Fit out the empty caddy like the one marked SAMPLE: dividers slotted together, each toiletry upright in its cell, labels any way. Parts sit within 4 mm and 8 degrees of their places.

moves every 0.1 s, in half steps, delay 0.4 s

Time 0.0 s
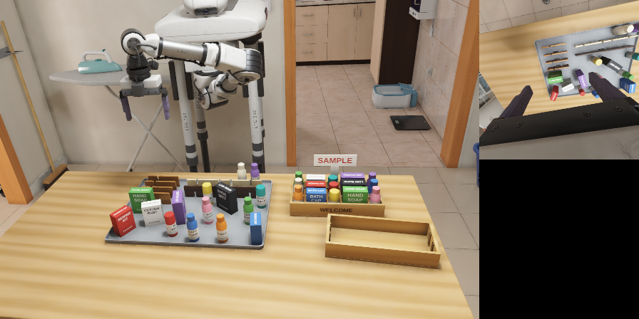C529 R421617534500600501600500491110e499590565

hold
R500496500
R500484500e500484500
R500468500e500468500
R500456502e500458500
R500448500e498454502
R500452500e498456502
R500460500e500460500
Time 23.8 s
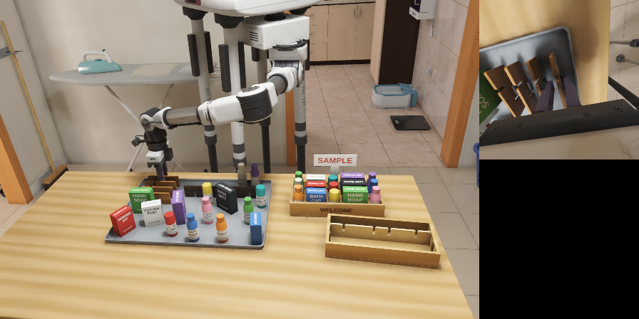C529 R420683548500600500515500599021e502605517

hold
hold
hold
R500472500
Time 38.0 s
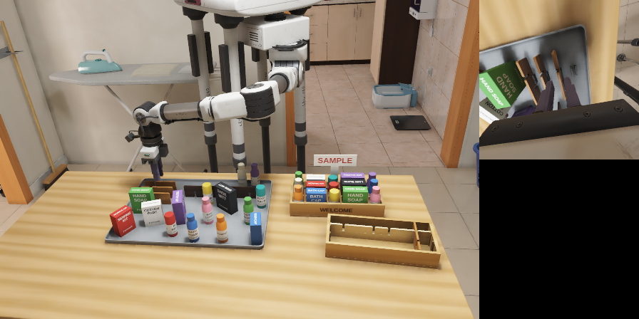C529 R418674539500600500515500599021e505602516

R500516500
hold
hold
R500500500500500500479
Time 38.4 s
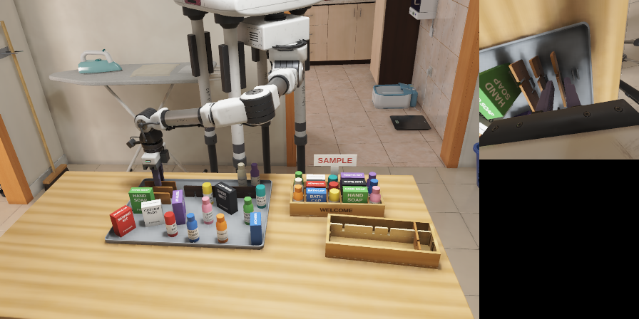C529 R418681539500600500515500599021e504607516

hold
hold
hold
hold
hold
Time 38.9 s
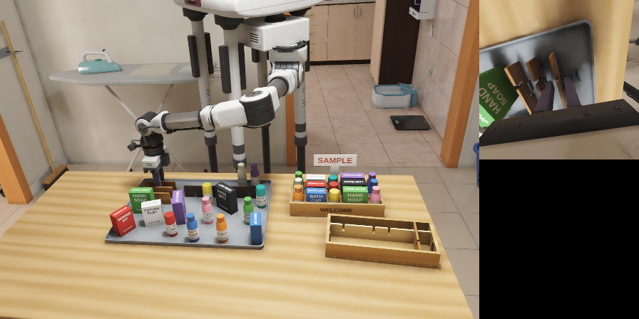C529 R418683539500600500516500599021e504608516

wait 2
R500474500
R502444498
R508418497500498500500
R517408492500494500500
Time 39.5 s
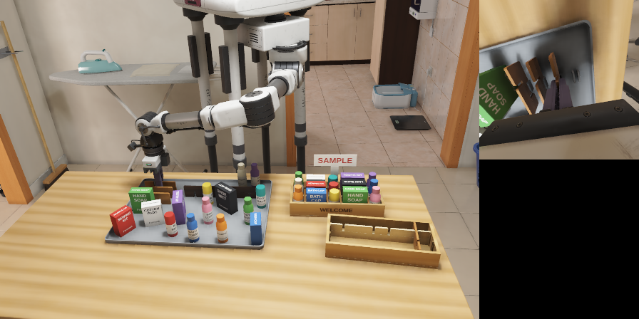C529 R418683539500600500516500599004e504608516

R544422478500488500500
R570442466500482498500
R587462458502478498500
R591478455502476500500
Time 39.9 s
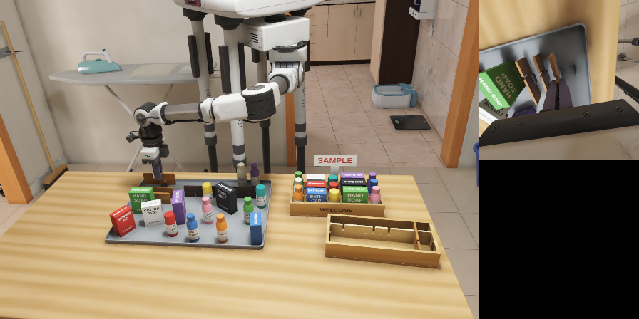C529 R419672539500600500515500599004e506602516

R594490453500476500500
R596496453500476498500
R596498453500476498500
R594500453500476500500
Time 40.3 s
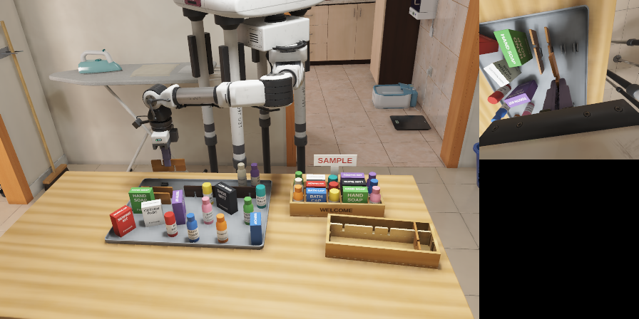C529 R432658532500600500503500600004e521594513

R594500453500476500500
R596498453500476498500
R596498451500476498500
R596500451500476500500e587504531
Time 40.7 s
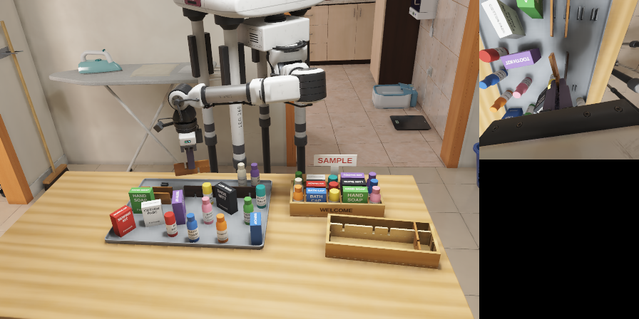C529 R453657522500600500484500599004e543592513

R596500453500476500500e584508534
R596500453500476498500
R594500453500476498500
R594500453500476500500
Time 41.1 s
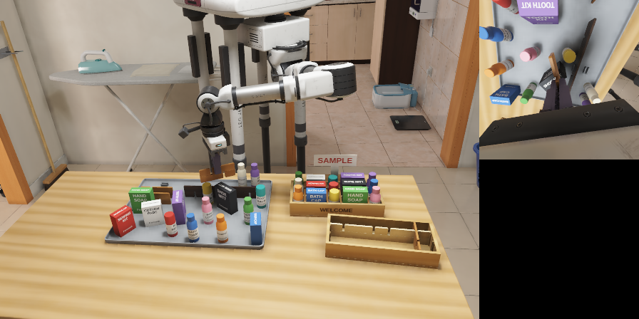C529 R474656511500600500467500594004e564591517

R596498453500476500500
R596498453500476500500
R596500453500476498500
R596500453500476498500
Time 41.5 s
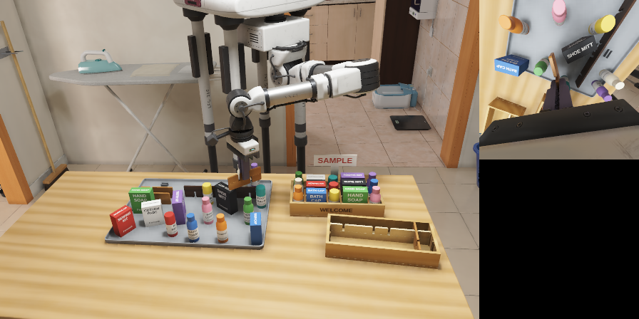C529 R494656501500600500450500586004e581592525

R594498451498476500500
R594498453498476500500
R596500453500476500500
R596500453500476500500
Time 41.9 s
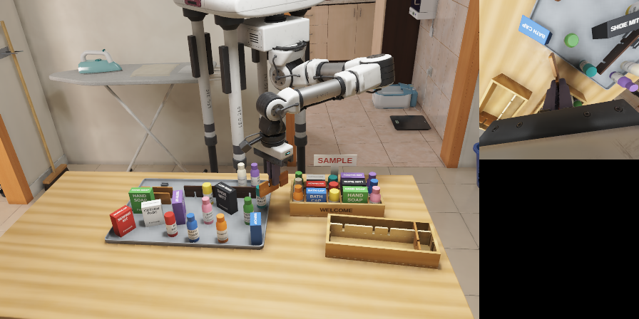C529 R515656490500600500435499576004e594593534

R596500453500476498500
R596498453500476498500
R594500453498476500500
R594502453498476500500
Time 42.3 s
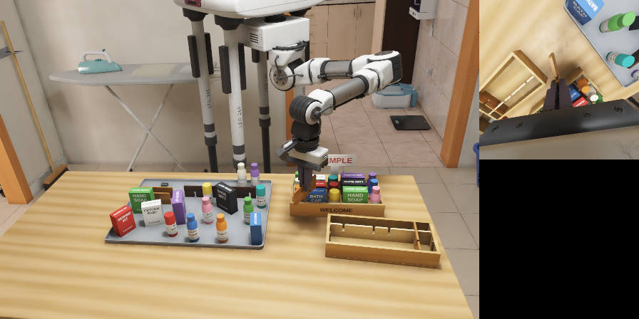C529 R536656480499600500422499562004e602593542

R594506453500476500500
R593514455500476498500
R589528456498476498500
R578538461498480500500
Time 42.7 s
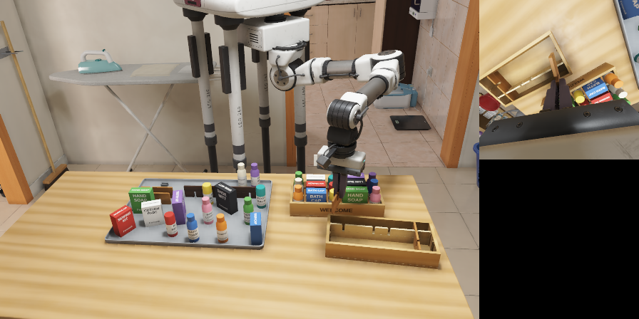C529 R557656469499600500412499547004e605594546

R552542473498488500500
R524540485498494498500
R507528495
R502514498500498500500
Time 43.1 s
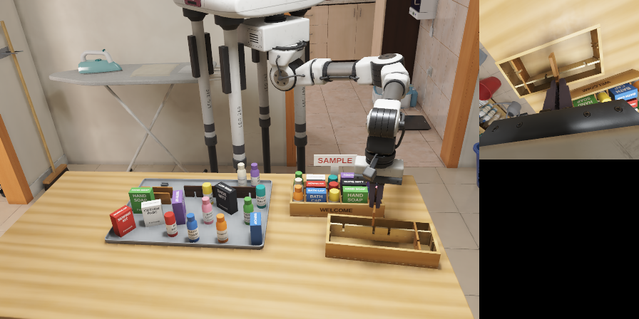C529 R577659459499600500405499530004e605597545

R502504498
hold
hold
hold
